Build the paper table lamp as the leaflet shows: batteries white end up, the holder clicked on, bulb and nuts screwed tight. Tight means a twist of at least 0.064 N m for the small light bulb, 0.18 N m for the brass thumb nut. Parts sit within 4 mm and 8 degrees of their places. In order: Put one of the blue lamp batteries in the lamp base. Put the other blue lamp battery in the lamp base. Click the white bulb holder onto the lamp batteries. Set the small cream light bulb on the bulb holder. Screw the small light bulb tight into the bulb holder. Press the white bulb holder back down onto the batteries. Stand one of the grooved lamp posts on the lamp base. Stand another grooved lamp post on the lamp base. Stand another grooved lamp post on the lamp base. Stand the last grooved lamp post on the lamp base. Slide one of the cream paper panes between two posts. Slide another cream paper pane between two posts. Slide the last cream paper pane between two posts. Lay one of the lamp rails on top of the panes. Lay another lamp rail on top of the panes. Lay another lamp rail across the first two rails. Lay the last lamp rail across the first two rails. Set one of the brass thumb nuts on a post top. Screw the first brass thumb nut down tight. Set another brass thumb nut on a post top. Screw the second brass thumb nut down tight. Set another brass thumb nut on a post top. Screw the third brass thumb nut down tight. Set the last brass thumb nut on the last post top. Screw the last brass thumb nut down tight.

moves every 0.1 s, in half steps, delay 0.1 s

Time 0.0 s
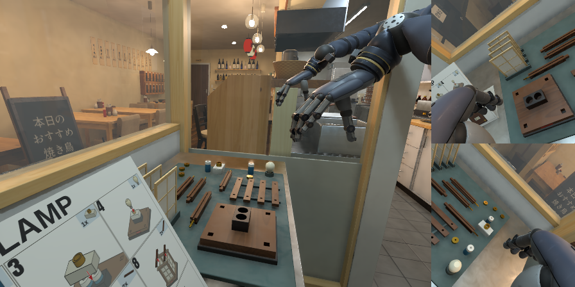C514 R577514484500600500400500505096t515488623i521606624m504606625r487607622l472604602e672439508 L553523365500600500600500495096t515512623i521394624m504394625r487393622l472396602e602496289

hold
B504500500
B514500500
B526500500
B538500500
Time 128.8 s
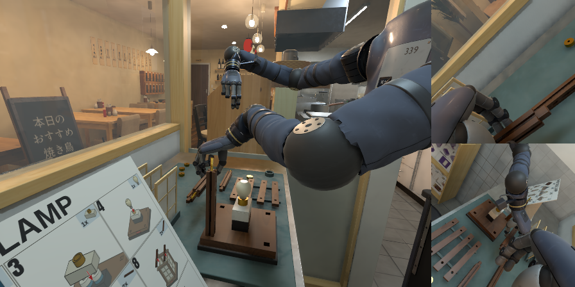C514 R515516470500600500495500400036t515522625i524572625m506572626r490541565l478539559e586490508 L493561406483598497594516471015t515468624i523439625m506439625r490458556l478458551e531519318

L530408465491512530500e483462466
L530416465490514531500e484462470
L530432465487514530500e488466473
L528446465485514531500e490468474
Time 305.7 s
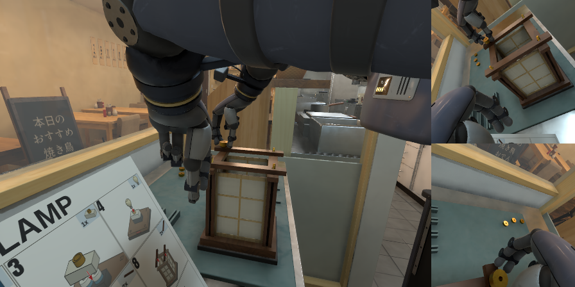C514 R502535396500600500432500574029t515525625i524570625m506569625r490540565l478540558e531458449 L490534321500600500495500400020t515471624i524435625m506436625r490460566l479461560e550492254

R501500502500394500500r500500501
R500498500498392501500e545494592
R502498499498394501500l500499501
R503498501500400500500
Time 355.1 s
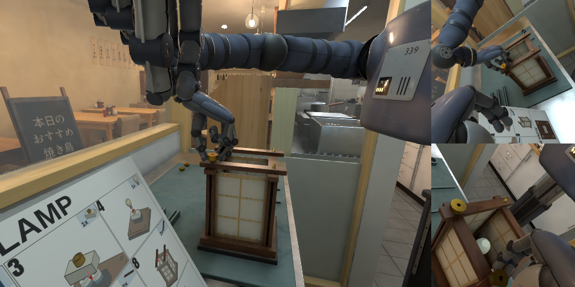C514 R495535364500600500597500526018t515530624i524562625m507563625r490540563l479539556e529477405 L488499286500600500495500400020t515471624i524435625m506436625r490460566l479461560e554478250

R500500500500562500500t503513496r500500497l500500498
R500500500500580500500r500500497l500500498
R500500500500594500500
R501500502498602501500r500501498l500501498
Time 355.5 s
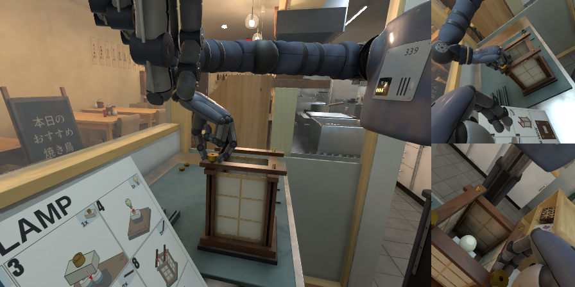C514 R495535364500600501598501480017t515530624i524562626m505563625r491540559l479540554e526479417 L488499286500600500495500400020t515471624i524435625m506436625r490460566l479461560e554478250

R501500502498604501500
R500500500497604499500
R500500500498604501500r499501499l500501499
R500500500498600501500e521468587
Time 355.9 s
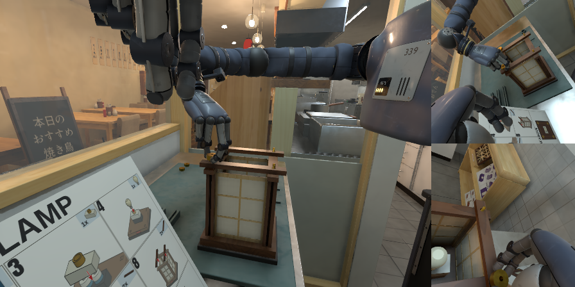C514 R495535364500600501556501417017t515530624i524562626m505562625r491541557l479541552e527480443 L488499286500600500495500400020t515471624i524435625m506436625r490460566l479461560e554478250

R500500500498592501500
R500500500498582501500t502514496r500502499e518430536
R500500500498570501500
R500500500500562500500
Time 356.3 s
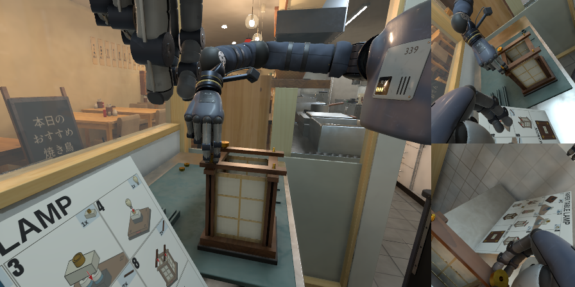C514 R495535364500600500488500401017t515530624i524562626m505562625r490542556l478542551e531469456 L488499286500600500495500400020t515471624i524435625m506436625r490460566l479461560e554478250

R500500500500558500500
R501500502500556500500e509434472
R503500501502554499500e502474484 L500500500
R500500500500554500500e494512496
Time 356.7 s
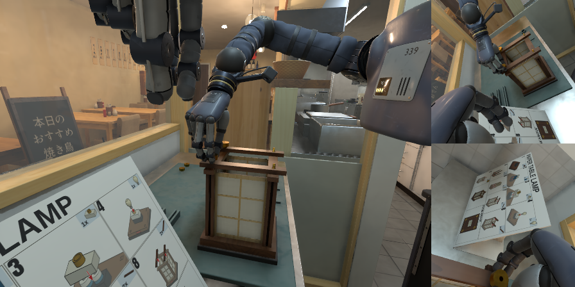C514 R495535364500600500447500415017t515530624i524562626m505562625r490543556l478542551e533453453 L488499286500600500495500400020t515471624i524435625m506436625r490460566l479461560e554478250

R498500501500554500500e490534502
R498500501500568500500e484552494
R498500501500590500500
R500500500500602500500
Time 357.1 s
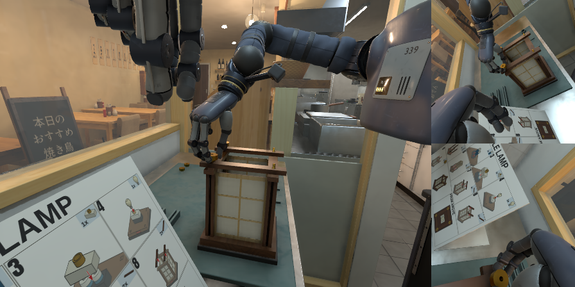C514 R495535364500600500415500447017t515530624i524562626m505562625r490543556l478542551e531459452 L488499286500600500495500400020t515471624i524435625m506436625r490460566l479461560e554478250

R501500497500604500500
R501500497502604499500e486504405
R500500500502604499500
R501500502502606499500e492536414
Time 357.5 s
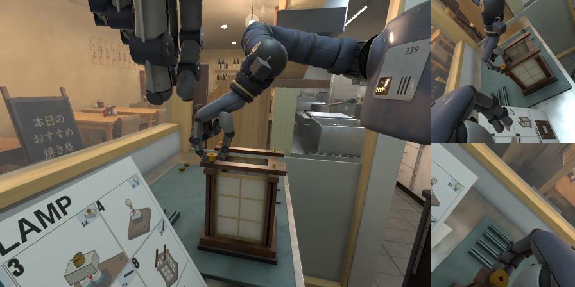C514 R495535364500600499402500522017t515530624i524562626m505562625r490543556l478542551e527462436 L488499286500600500495500400020t515471624i524435625m506436625r490460566l479461560e554478250

R503500501502606499500e493572424
R503500501501604497500
R503500501501604497500
R504500498502588499500e511510440
